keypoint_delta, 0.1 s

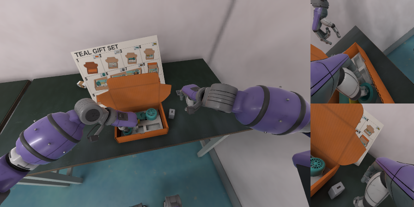R 133 441 328, -3 99 11, -28 -12 95, 25, tips 15 19 124, 15 75 125, 7 44 74, -10 40 66. L -112 516 235, -4 99 10, -98 -1 -21, 0, tips 15 -35 124, 16 -57 125, 7 -44 64, -10 -42 56. Base. Head -11 53. Camera 558, 0 80 60, 100 0 0

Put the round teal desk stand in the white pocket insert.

R492510513494500477520505495t500495500i500504500r500500499 L500485500496500499504500501t500501500i500499500m500500501r500500501 B500500500 E500499
